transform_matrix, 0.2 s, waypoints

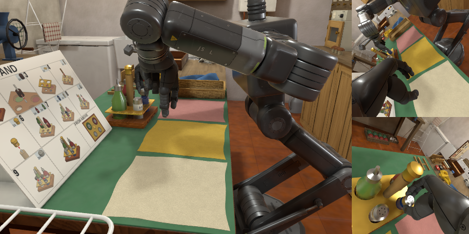R 459 47 100, 1 -3 -100, 50 -87 3, 22, tips 15 26 124, 23 62 126, 6 64 125, -10 43 56, -22 42 51. L 368 473 182, -1 0 -100, 17 98 0, 37, tips 15 -20 124, 24 -72 125, 6 -72 125, -10 -40 66, -22 -39 60. Base. Camera 365 1066 385, -2 -93 -36, -100 3 0
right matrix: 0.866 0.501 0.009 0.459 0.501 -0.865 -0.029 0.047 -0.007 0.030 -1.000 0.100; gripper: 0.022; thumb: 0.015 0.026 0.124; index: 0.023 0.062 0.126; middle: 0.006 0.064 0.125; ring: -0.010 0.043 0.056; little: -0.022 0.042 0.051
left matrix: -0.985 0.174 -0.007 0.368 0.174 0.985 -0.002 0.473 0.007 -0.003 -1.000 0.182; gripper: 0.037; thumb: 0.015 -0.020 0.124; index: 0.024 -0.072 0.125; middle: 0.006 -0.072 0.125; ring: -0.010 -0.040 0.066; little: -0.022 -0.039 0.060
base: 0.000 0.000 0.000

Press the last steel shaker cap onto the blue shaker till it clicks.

right matrix: 0.866 0.501 0.009 0.459 0.501 -0.865 -0.030 0.047 -0.007 0.030 -1.000 0.097; gripper: 0.007; thumb: 0.017 0.053 0.115; index: 0.021 0.047 0.120; middle: 0.006 0.052 0.120; ring: -0.011 0.042 0.056; little: -0.021 0.041 0.052
left gripper: 0.038; index: 0.023 -0.073 0.125; middle: 0.006 -0.073 0.125; ring: -0.010 -0.040 0.065; little: -0.021 -0.040 0.059
